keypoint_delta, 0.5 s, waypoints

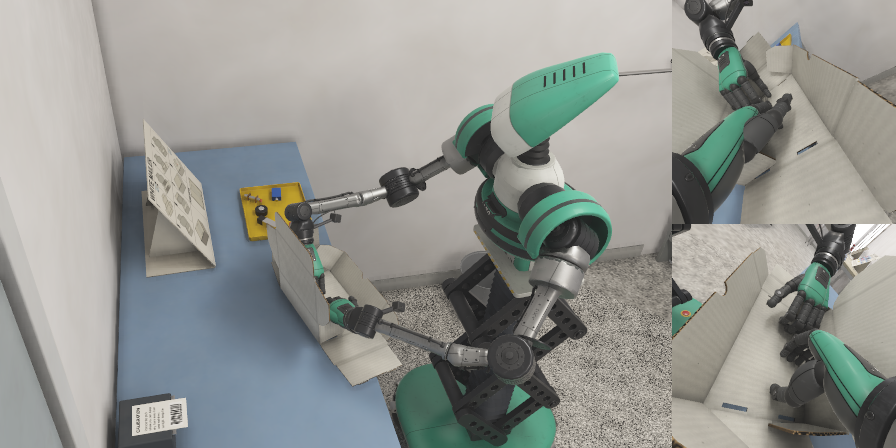R -20 1283 1334, -2 100 -1, 33 0 -94, 47, tips 15 18 124, 21 80 125, 4 80 125, -13 81 121, -27 83 109. L 57 1307 1222, -10 97 20, 48 22 -85, 0, tips 64 -95 80, 23 -80 105, 5 -86 110, -13 -78 106, -32 -69 91. Base. Camera 2150, 2 62 79, 100 -3 0

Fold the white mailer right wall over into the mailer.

R509440510501499506504499496t500495500i500501500m500501500r500501500l500500500 L496508497509501496504500504t501500499i500501500m500502501r500500500l500500500 B500500499
